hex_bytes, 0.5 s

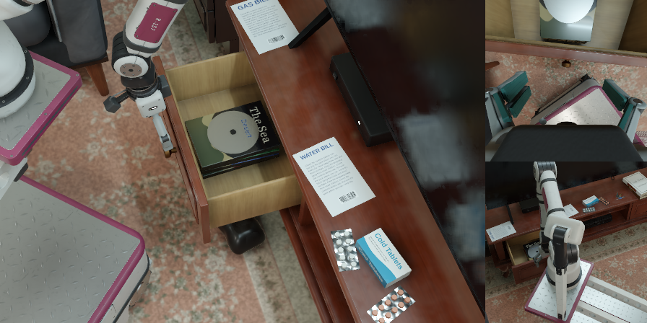R -170 1279 868, 10 99 4, 39 -1 -92, 120. Camera 1457, 1 85 52, 100 -1 0

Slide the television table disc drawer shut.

87082CB427F78737FF000
